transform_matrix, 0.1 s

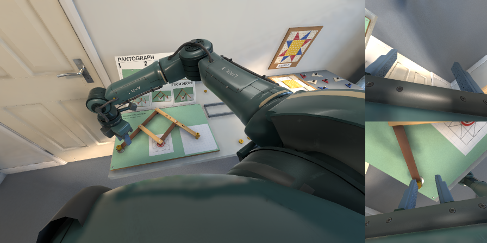R 470 -9 89, 0 1 -100, -90 -43 -1, 36. L 415 379 330, 0 0 -100, 0 100 0, 110. Base. Head -35 49. Camera 93 -44 537, 54 -38 -75, -57 -82 0
right matrix: 0.433 -0.901 0.004 0.470 -0.901 -0.433 0.005 -0.009 -0.003 -0.006 -1.000 0.089; gripper: 0.036
left matrix: -1.000 -0.001 0.004 0.415 -0.001 1.000 0.002 0.379 -0.004 0.002 -1.000 0.330; gripper: 0.110
base: 0.000 0.000 0.000
head: -0.604 0.851

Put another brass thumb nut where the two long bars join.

right matrix: 0.525 -0.851 -0.001 0.444 -0.851 -0.525 -0.002 -0.069 0.001 0.002 -1.000 0.090
left matrix: -1.000 -0.001 0.003 0.415 -0.001 1.000 0.002 0.379 -0.003 0.002 -1.000 0.329
